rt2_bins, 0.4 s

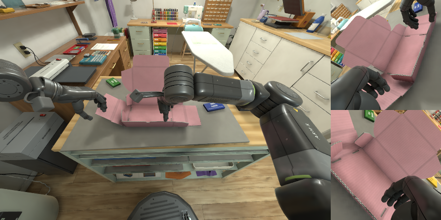R 449 -61 111, -10 -3 -99, 99 8 -10, 35, tips 15 22 124, 21 72 126, 4 72 125, -12 72 121, -28 74 109. L 471 200 136, 1 -2 -100, -70 71 -2, 39, tips 15 -20 124, 21 -73 125, 4 -75 126, -12 -75 122, -28 -76 109. Base. Head -9 39. Camera 156 -11 467, 66 -12 -74, -16 -99 3

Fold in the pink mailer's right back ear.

0 130 75 140 126 137 180 161 128 128 128 128 128 128 128 128 128 128 128 128 128 128 128 123 79 126 130 128 184 153 128 132 128 128 126 128 128 130 127 128 128 128 128 128 128 128 128 128 128 128
